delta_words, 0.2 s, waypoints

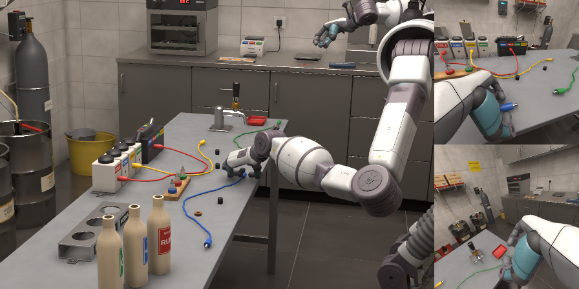R 434 399 2849, -63 76 -16, -25 -1 97, 14, tips 24 34 133, 26 82 135, 9 54 93. L 104 780 2237, 14 84 53, 97 -1 -24, 21, tips 24 -30 133, 25 -87 135, 9 -54 93. Base. Camera 1586, 0 28 96, 100 -1 0

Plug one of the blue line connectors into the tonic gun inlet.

R right 0 open 1i500501500m500500500 L right 1 down 8 away 1 tipaway 0 open 1t500500500i500500500m500501500
